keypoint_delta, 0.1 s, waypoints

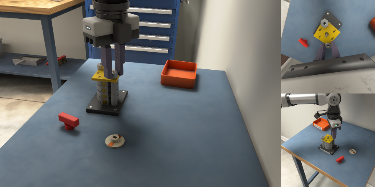R -54 221 488, 0 100 0, 75 0 66, 20. Camera 322, 2 49 87, 100 -3 0

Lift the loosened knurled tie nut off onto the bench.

R500500500515500513485500487
